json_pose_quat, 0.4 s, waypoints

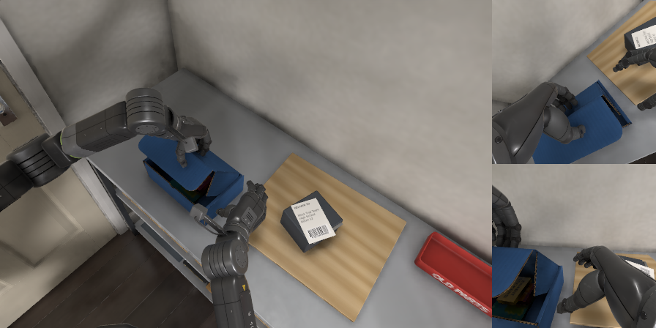R 623 -56 135, 31 61 -73, 95 -18 26, 90, tips 15 -6 125, 21 99 125, 4 99 125, -13 100 121, -28 99 105. L 612 78 203, -12 0 -99, -99 2 12, 42, tips 15 -19 124, 21 -76 125, 4 -75 125, -12 -75 121, -28 -77 110. Base. Camera 311 -314 856, 46 35 -81, 65 -76 4
{"right": {"position": [0.623, -0.056, 0.135], "rotation": [0.126, -0.685, -0.630, -0.344], "gripper": 0.090, "thumb": [0.015, -0.006, 0.125], "index": [0.021, 0.099, 0.125], "middle": [0.004, 0.099, 0.125], "ring": [-0.013, 0.100, 0.121], "little": [-0.028, 0.099, 0.105]}, "left": {"position": [0.612, 0.078, 0.203], "rotation": [0.042, 0.700, -0.711, -0.041], "gripper": 0.042, "thumb": [0.015, -0.019, 0.124], "index": [0.021, -0.076, 0.125], "middle": [0.004, -0.075, 0.125], "ring": [-0.012, -0.075, 0.121], "little": [-0.028, -0.077, 0.110]}, "base": [0.000, 0.000, 0.000]}

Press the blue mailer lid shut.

{"right": {"position": [0.654, -0.061, 0.125], "rotation": [0.104, -0.601, -0.740, -0.284], "thumb": [0.015, -0.005, 0.125], "middle": [0.004, 0.100, 0.125], "ring": [-0.012, 0.100, 0.121]}, "left": {"position": [0.613, 0.078, 0.202], "rotation": [0.042, 0.700, -0.711, -0.040], "gripper": 0.040, "thumb": [0.016, -0.020, 0.124]}}
